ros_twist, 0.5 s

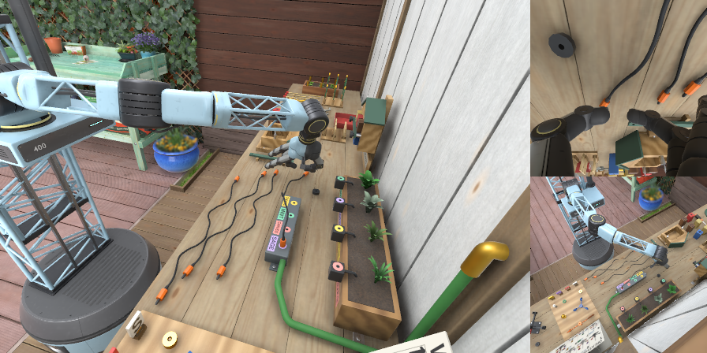R 912 363 50, -10 38 -92, -99 -12 5, 25, tips 0 -26 158, 30 125 157, 0 23 160, -30 125 157. Camera 1020 -504 586, -23 79 -56, 95 31 5

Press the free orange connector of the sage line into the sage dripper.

twist: {linear: {x: -0.002, y: 0.011, z: 0.001}, angular: {x: 0.05, y: 0.01, z: -0.04}}
gripper: {position: 0.025}
thumb: {thumb_x: 0.000, thumb_y: 0.000, thumb_z: 0.000}
index: {index_x: 0.000, index_y: 0.000, index_z: 0.000}
middle: {middle_x: 0.000, middle_y: 0.000, middle_z: 0.000}
ring: {ring_x: 0.000, ring_y: 0.000, ring_z: 0.000}
